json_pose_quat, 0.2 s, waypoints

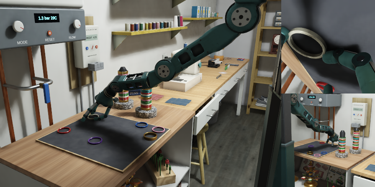R 715 -157 15, 42 18 -89, -56 82 -10, 87, tips 0 -71 152, 0 0 145, -73 42 153. Base. Camera 224 960 523, 21 -93 -30, -98 -22 0
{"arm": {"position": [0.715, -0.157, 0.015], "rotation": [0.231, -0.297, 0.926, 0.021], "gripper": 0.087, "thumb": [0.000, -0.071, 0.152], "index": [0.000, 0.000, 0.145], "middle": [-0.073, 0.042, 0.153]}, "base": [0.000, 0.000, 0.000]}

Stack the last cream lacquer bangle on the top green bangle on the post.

{"arm": {"position": [0.714, -0.157, 0.014], "rotation": [0.228, -0.296, 0.927, 0.024], "gripper": 0.071, "thumb": [0.000, -0.055, 0.154], "index": [-0.008, -0.005, 0.139]}, "base": [-0.001, 0.000, 0.000]}
